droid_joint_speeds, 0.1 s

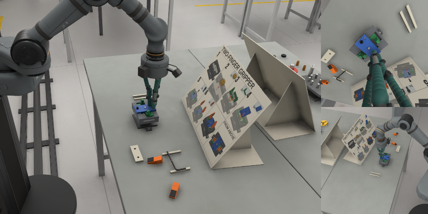R joints 38 -48 42 93 -14 53 158, 586 -24 78, 0 0 -100, -32 95 0, 8. Torso joints 792. Base. Camera 571 -1046 777, 4 82 -57, 100 -1 6

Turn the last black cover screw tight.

[0.06, -0.09, -0.06, 0.12, 0.01, -0.17, 0.07, 0.85, 0.000, 0.000, 0.000, 0.00]
